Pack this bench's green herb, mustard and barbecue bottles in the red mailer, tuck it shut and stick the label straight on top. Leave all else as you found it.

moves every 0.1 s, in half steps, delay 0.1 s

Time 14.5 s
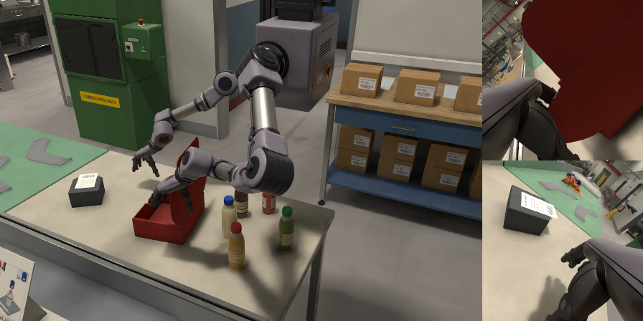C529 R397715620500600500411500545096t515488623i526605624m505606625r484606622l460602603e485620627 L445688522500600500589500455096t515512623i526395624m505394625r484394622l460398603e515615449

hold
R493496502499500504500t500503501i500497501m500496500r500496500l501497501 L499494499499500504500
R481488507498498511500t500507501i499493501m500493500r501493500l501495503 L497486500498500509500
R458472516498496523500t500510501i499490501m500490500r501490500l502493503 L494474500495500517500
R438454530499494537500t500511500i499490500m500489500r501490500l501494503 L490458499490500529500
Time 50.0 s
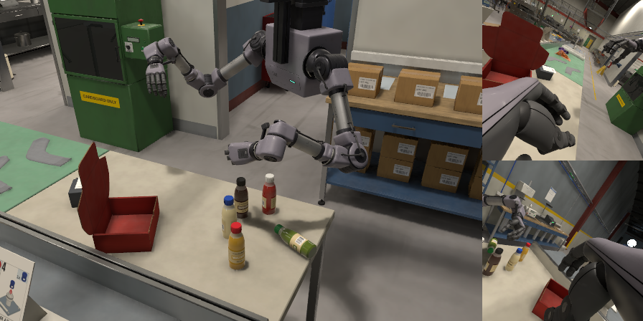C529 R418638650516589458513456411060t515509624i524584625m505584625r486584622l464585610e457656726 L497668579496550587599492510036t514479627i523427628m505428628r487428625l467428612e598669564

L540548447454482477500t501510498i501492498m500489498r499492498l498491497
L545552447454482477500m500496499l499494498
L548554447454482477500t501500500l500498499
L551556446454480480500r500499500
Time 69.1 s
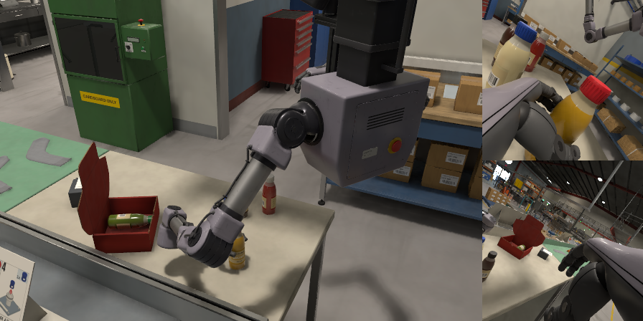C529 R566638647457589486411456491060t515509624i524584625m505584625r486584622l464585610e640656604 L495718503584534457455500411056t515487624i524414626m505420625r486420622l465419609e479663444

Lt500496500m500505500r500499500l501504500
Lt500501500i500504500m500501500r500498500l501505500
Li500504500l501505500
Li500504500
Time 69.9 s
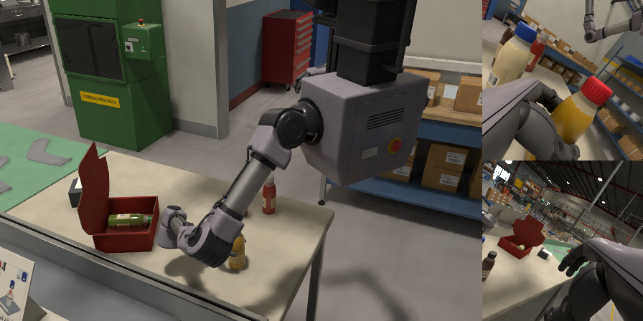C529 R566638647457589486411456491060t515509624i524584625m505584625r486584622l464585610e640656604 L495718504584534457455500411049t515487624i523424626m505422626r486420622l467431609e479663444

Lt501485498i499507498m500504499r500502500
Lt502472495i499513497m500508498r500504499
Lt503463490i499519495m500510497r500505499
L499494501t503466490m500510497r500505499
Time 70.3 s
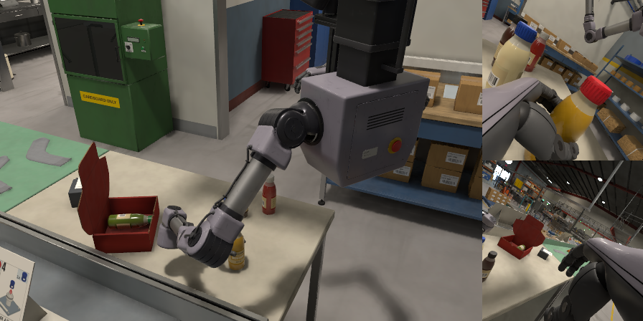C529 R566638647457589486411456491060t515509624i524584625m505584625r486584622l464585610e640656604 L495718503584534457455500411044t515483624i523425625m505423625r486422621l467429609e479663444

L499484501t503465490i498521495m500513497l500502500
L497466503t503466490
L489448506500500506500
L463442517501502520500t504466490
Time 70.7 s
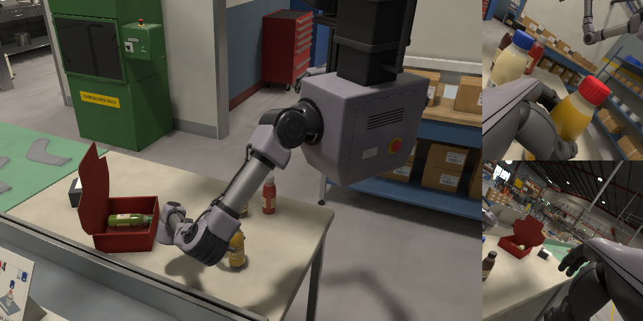C529 R566638647457589486411456491060t515509624i524584625m505584625r486584622l464585610e640656604 L495713504583535457455499411043t514483624i523426625m505423625r486422621l467430609e477661442

L436446531503504532500
L416456545504504544500
L405466554505504551500
L399468555507502555500
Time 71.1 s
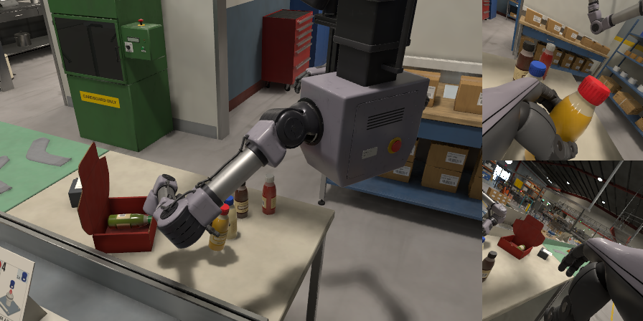C529 R566638647457589486411456491060t515509624i524584625m505584625r486584622l464585610e640656604 L479703512569557456454489412043t514483624i523426625m505423625r486422621l467430609e464646443

L399468555508500556500
L398466553510498558500
L398468553511496556500t505465490
L398472550513494555500
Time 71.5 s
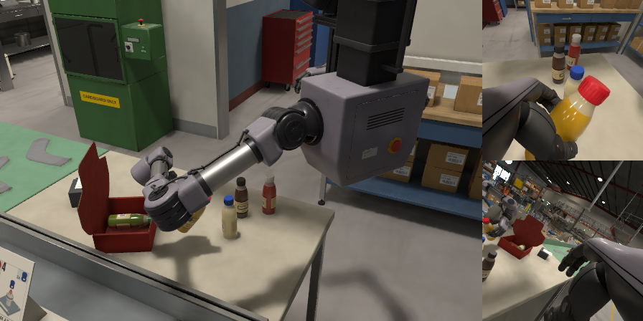C529 R566638647457589486411456491060t515509624i524584625m505584625r486584622l464585610e640656604 L457697524540583462461477411043t514483624i523426625m505423625r486422621l467430609e456637447

L393476549514490556500
L390484544517486553500
L389494540520484553500
L388508534524480551500
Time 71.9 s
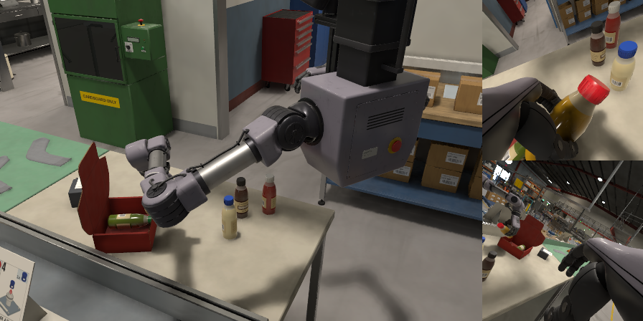C529 R566638647457589486411456491060t515509624i524584625m505584625r486584622l464585610e640656604 L432694535507596474479476405043t515483624i523426625m505424625r486422621l467430609e454637450

L391518528528480547500
L392526518528480544500
L400530512526482543500
L430524506519486533500
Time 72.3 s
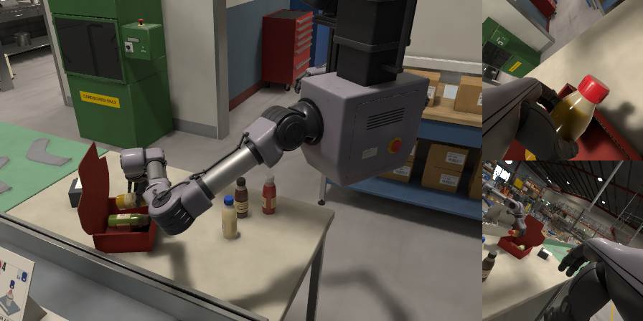C529 R566638647457589486411456491060t515509624i524584625m505584625r486584622l464585610e640656604 L408697541477597492499492400043t515483624i523426625m505424625r486422621l467430609e457643451

L455518502512490522500
L479508500505496513500
L493504499
L499502499
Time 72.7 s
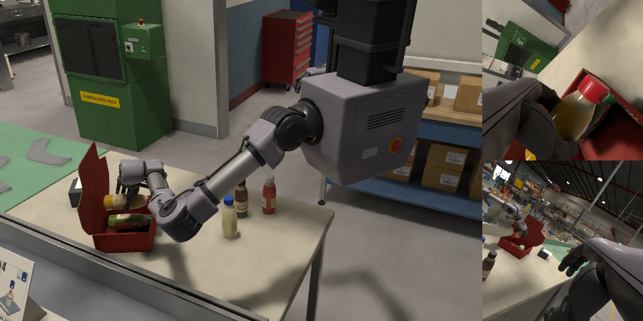C529 R566638647457589486411456491060t515509624i524584625m505584625r486584622l464585610e640656604 L399700542464593498505500400043t515483624i523426625m505424625r486423621l467430609e460649452

hold
hold
hold
L490516499
L480536498
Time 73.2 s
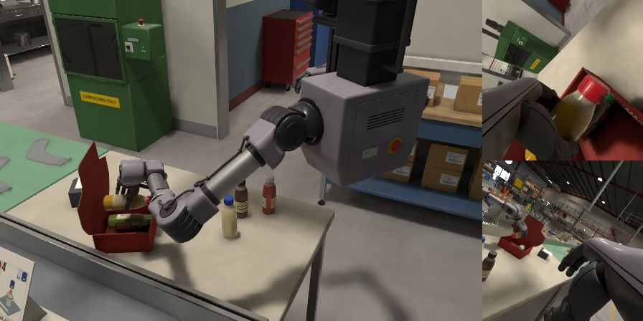C529 R566638647457589486411456491060t515509624i524584625m505584625r486584622l464585610e640656604 L399701542464593498505500400043t515483624i523426625m505424625r486423621l467430609e461650452

L476558500501500501500
L473574500500500503500
L482580500
L493578502
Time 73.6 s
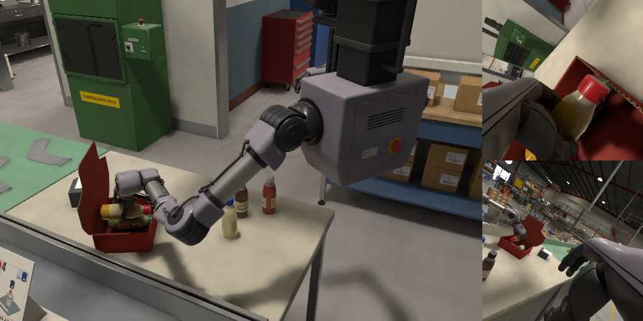C529 R566638647458589486411456491060t515509624i524584625m505584625r486584622l464585610e640656604 L394713542464593498505500400043t515483624i523426625m505424625r486423621l467430609e465659459

L499564504
L499550510
L497528524
L500524533
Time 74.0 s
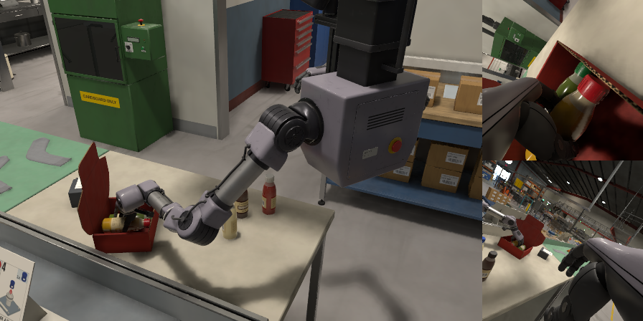C529 R566638647458589486411456491060t515509624i524584625m505584625r486584622l464585610e640656604 L393726543463593499505501400043t516483624i523426625m505425625r487423621l467430609e470667467

L505526534t502464489i498519495m500510497r500504500
L507526528
hold
L510526498
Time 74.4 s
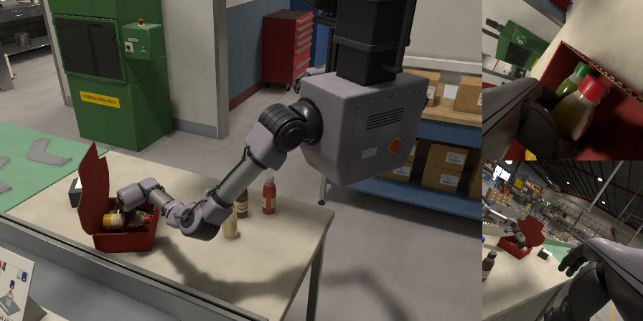C529 R565638646457589486411456491060t515509624i524584625m505584625r486584622l464585610e640656604 L392727550461592501505503400043t516484624i523427625m505425624r487424621l467430609e471669474

L511528473
L513528450
L514528440
L509516449
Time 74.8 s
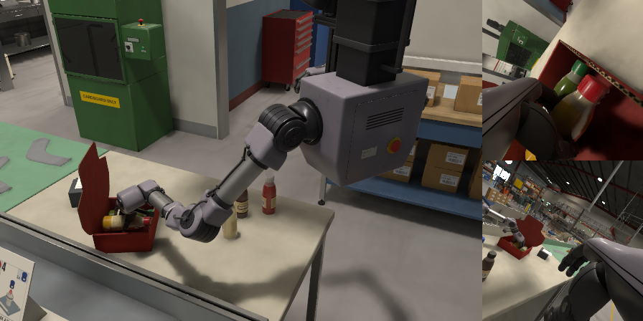C529 R565638647457589486411456491060t515509624i524584625m505584625r486584622l464585610e640656604 L392729546462593501505503400043t516483624i523427625m505424625r487423622l467430609e471668470

L498498466
L499500475
L501502487
L500498497
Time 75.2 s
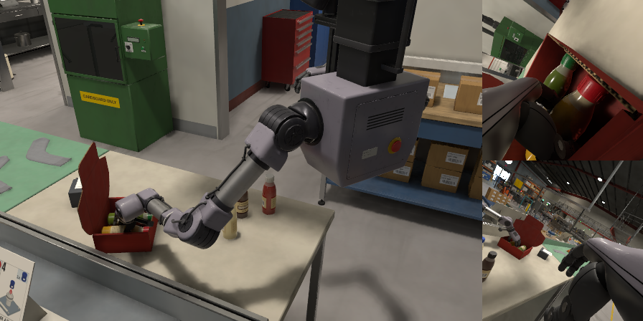C529 R566638647457589486411456491060t515509624i524584625m505584625r486584622l464585610e640656604 L394731537463593498505500400043t515483624i523426625m505424625r487423622l467430609e470666463

hold
hold
Lt502473493i499515497m500509498
Lt501491499i500505500m500503500r500501500
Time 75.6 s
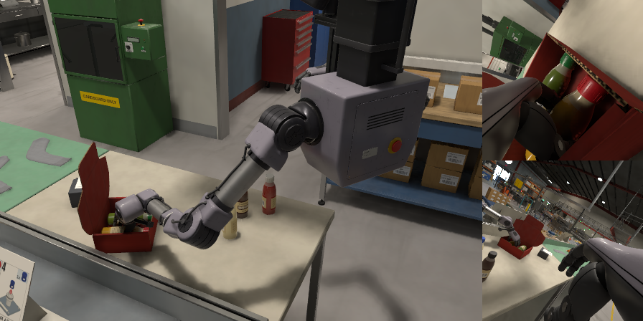C529 R566638647457589486411456491060t515509624i524584625m505584625r486584622l464585610e640656604 L394731536463593498505500400043t515483624i523426625m505424625r487423622l467430609e470666462

L500496500t500501500i500499500m500499500r500499500
L500494500l500499500
Lt499500500r500499500l500498500
Lt499500500i500500499m500499500r500498500
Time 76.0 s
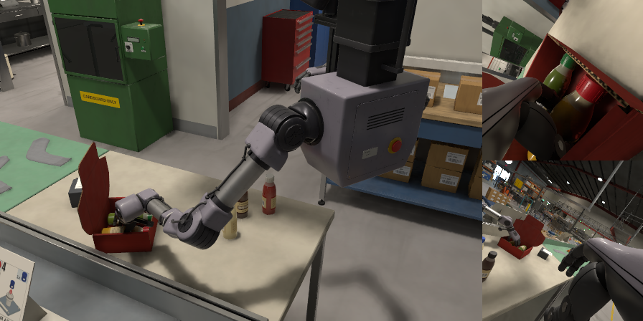C529 R566638647457589486411456491060t515509624i524584625m505584625r486584622l464585610e640656604 L394731536463593498505500400048t516486624i523424626m505422625r486422622l467430609e470665462

Lt500502500i500498500m500497500r500496500l499496500
Lt500506500i501493500m500493500r499493500l498492500
Lt500506499i501492500m500493500l498489500
Lt499504500i501495500m500496500r500497500l498493500
